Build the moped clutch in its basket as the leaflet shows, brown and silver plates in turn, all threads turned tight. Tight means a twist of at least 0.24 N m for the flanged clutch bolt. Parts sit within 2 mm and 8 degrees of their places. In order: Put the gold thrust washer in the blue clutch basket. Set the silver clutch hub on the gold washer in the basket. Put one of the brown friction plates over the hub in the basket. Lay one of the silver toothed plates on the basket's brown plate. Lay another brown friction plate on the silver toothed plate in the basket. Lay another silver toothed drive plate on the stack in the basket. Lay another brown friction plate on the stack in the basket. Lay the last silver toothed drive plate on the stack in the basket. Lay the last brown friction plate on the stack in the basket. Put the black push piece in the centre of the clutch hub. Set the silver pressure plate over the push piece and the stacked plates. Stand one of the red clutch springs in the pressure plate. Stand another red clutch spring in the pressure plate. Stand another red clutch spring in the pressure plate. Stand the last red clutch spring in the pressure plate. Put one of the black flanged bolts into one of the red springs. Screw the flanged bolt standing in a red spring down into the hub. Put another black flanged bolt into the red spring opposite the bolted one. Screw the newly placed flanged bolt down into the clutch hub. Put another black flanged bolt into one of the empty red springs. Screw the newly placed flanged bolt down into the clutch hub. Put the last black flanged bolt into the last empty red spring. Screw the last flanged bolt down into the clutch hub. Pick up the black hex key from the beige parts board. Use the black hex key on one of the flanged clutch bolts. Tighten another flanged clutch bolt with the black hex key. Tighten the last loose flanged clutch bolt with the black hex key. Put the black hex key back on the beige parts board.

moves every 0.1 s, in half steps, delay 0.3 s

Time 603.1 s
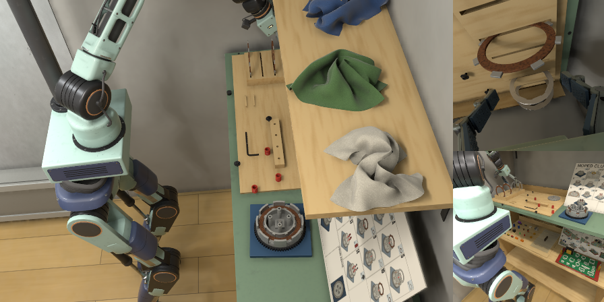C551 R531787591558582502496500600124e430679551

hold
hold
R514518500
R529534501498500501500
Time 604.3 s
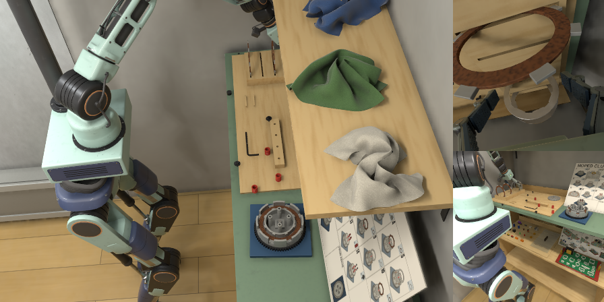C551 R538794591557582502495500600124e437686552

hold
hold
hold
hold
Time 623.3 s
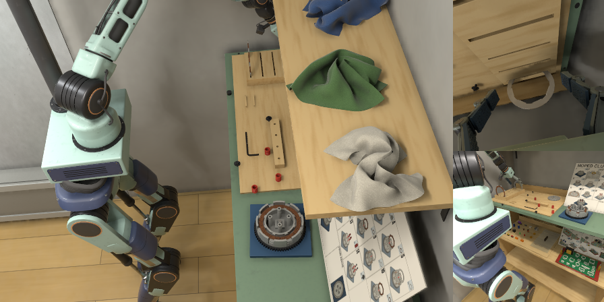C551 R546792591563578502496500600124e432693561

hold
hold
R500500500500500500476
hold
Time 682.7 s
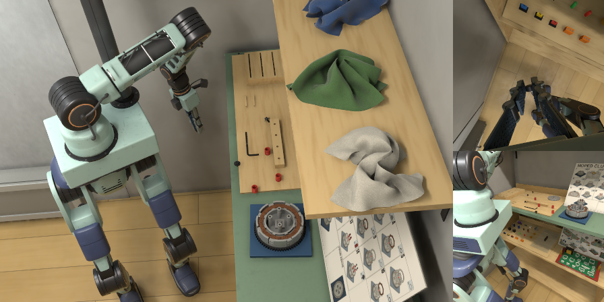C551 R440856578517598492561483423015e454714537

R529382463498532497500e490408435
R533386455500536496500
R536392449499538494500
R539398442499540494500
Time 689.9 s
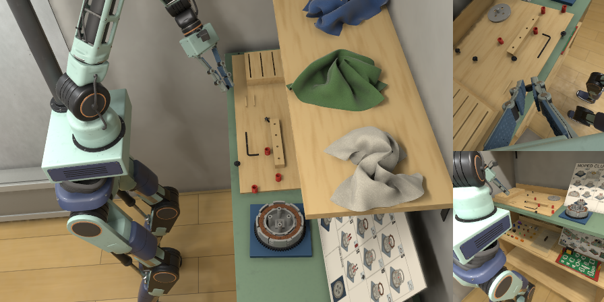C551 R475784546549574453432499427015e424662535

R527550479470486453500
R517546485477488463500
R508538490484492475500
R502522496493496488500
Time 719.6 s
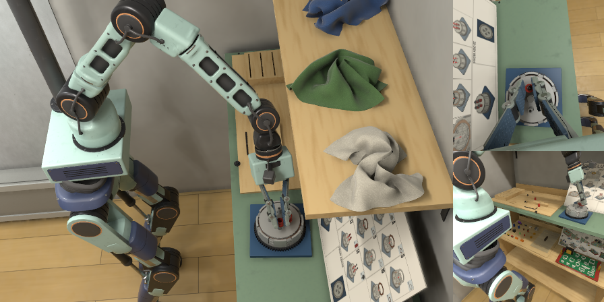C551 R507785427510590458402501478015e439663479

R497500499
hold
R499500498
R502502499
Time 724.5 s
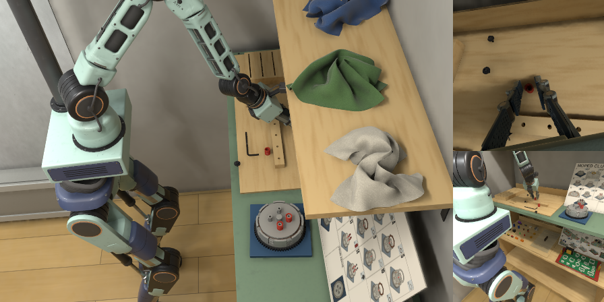C551 R525801523560578519529500404028e443669522

R500500500500500500481
hold
hold
hold
hold
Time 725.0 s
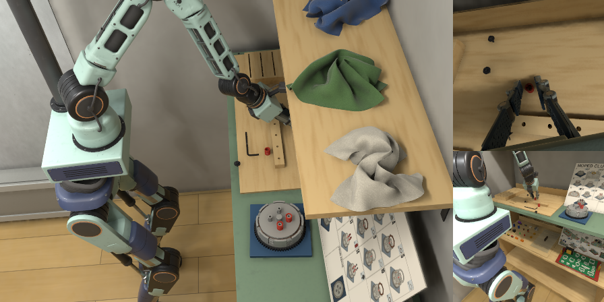C551 R525801523560578518529500404021e443669522

hold
R500500500500500500493
hold
hold
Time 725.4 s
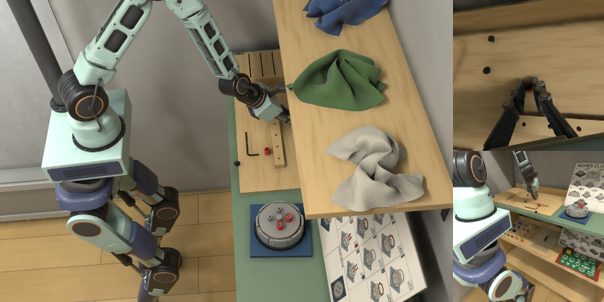C551 R525801523560578518529500404016e443669522

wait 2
R499478494499504503500
R496456486499512506500
R488442463499522510500
R484442437500532514500
R481444410499542517500
R478450393497546518500
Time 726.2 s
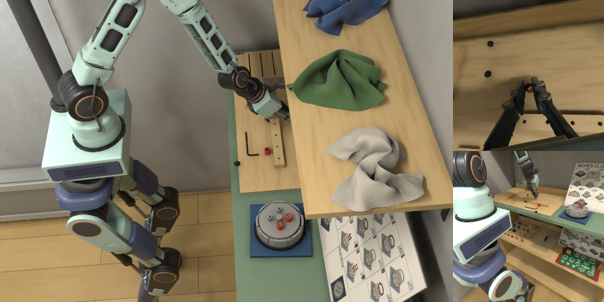C551 R523794519559580513521501402016e437663518

R477456389498548515500
R479462383496552512500
R479468383495552508500
R480472382493552504500
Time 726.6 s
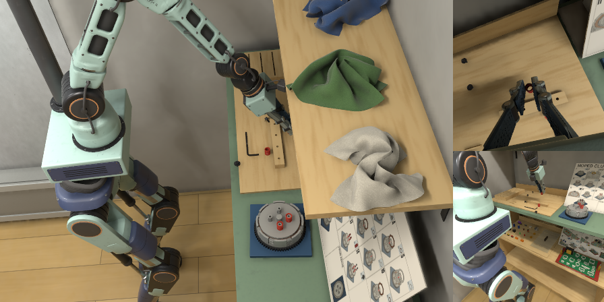C551 R518782498550587494488501401016e428654500

R482478381493554500500
R482484381491554496500
R481492380489554490500
R480502382489554486500e529520546
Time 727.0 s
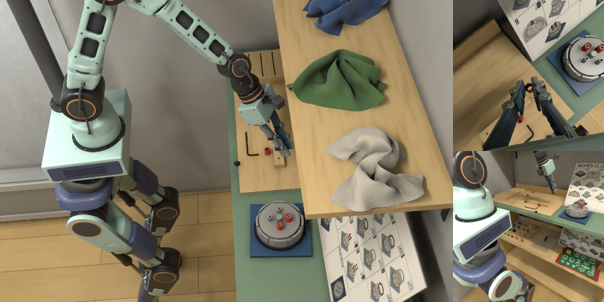C551 R513776472540588474450497413016e424652498

R482516400488550484500e543532561
R489526422488542484500e554542567
R492534450490530488500e555546565
R497534476493520493500e544544555
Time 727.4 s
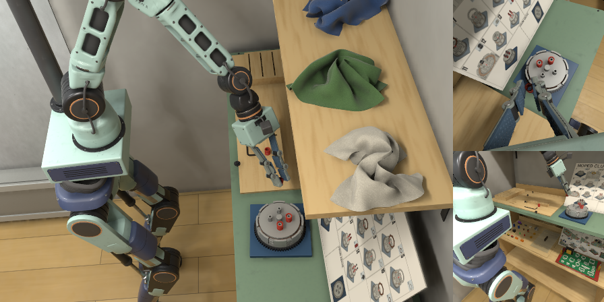C551 R508777448533582453421498439016e430655505

R499524491e527530535
hold
R500500500500500500500
hold
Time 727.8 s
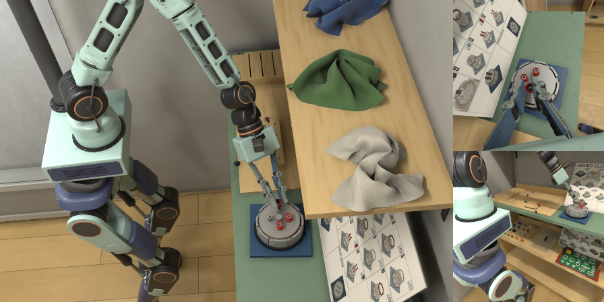C551 R507783441529577444411500453016e439664515

hold
R502502499
R504504500
R503508501
R500510500
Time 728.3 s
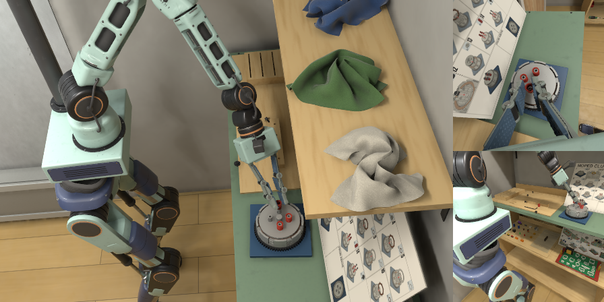C551 R507783441529577444411500454016e439664515

R500510500
R500510500
hold
R500502500
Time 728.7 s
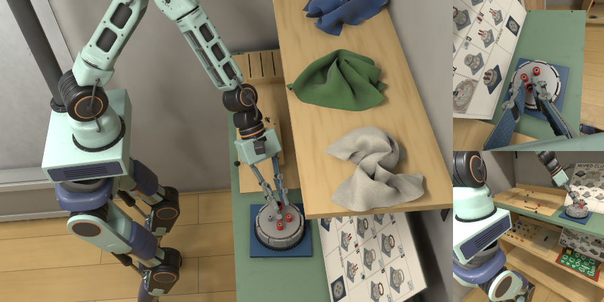C551 R507785441529577444411500454016e441665516

hold
hold
R500514500
R500526500500500500510
R500520500500500500507
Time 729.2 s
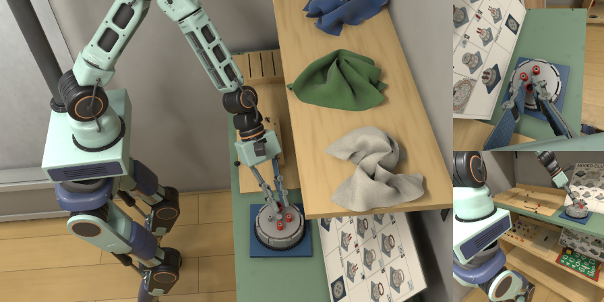C551 R507786441529577444411500453016e441666517

hold
hold
hold
hold
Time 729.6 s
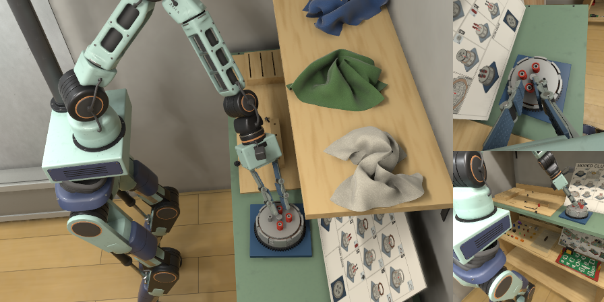C551 R508789441529577444411500453025e444669519

R502500499
R502500496 B499501500
R506500494 B498503500
R506500491 B497505500
R510500489 B496507500
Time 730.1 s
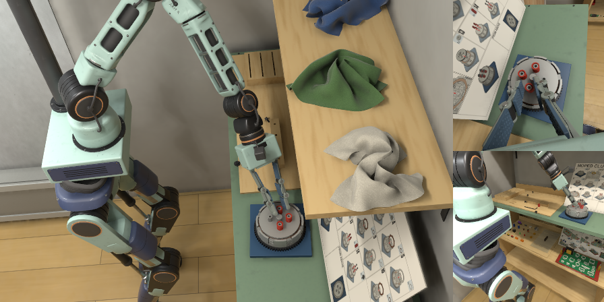C551 R508789440529578444411500453023e444669519

R513500487 B495508500
R514500484 B494509500
R517500482 B493510500
R518500479 B492511500
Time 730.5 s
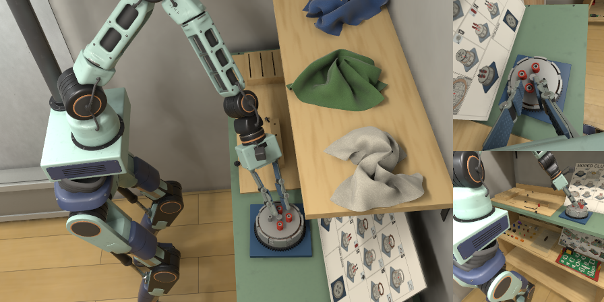C551 R508789440529578444411500454023e443669519

R518500479 B492512500
R519498478 B492512500
R521500477 B491513500
R523500476 B491513500
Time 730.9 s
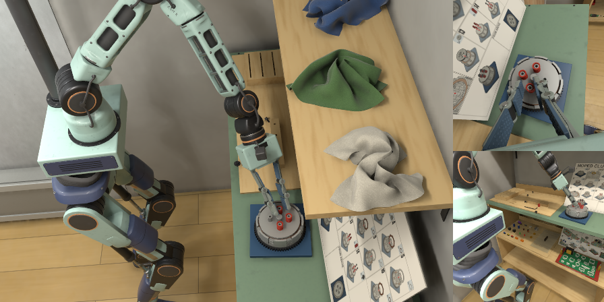C551 R508790441529578444411500454023e442670518

R521500477 B491513500
R520500476 B491513500
R520500476 B491513500
R519500478 B492513500
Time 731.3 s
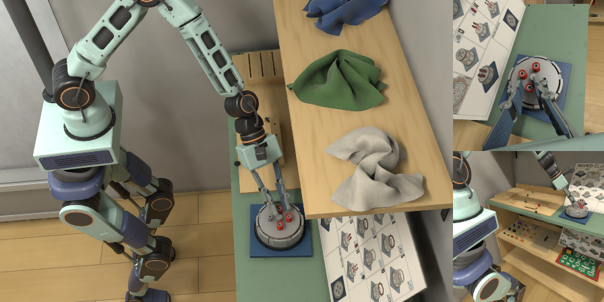C551 R508789441529577444411500454023e440671517

R519500481 B493512500
R517500482 B493511500
R514500482 B493509500
R514498484 B494508500
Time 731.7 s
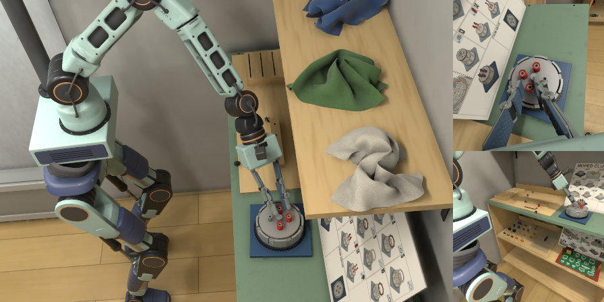C551 R508790441529578444411500454023e438673517

R511498488 B495507500
R511500491 B496506500
R505502492 B497504500
R504500495 B499503500
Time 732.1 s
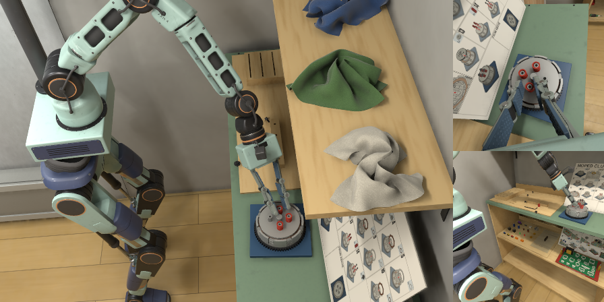C551 R508789441529577444411500454023e436674516

hold
hold
hold
R498476501500496500500
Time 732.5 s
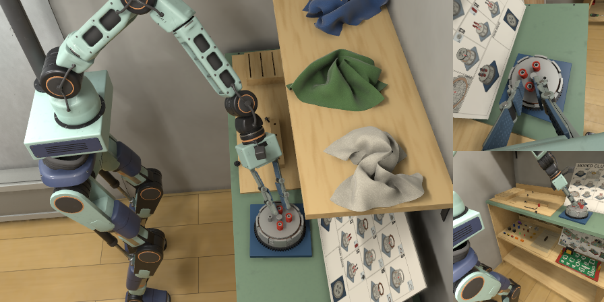C551 R508789441529577444411500454023e435674517

R497454507503490501500
R486448523507478503500
R473462540509464506505
R462478571510444505500
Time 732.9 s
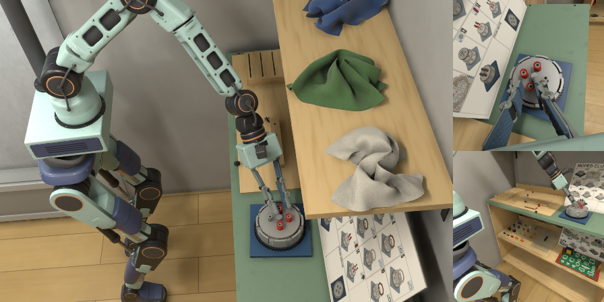C551 R508786441530577445413500452023e432670515

R450492597510428505500
R445506612509420499500
R446522621508418490500
R449540626504418481500e500498519
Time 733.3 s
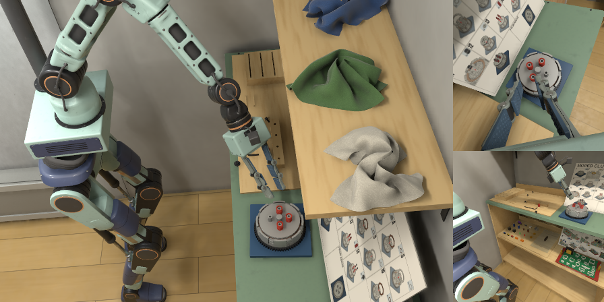C551 R501779453543582462433501426028e415657507

R460546620501422471500
R474550601498430466500
R490554586498440466500
R508548558498458475500
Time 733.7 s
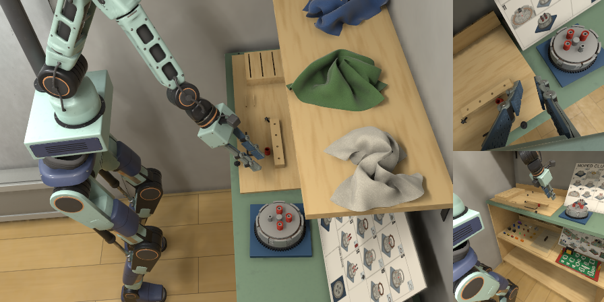C551 R491784479564577496487505401028e413656509

R518538536499474484500
R513520518499486491500
R505508504
hold
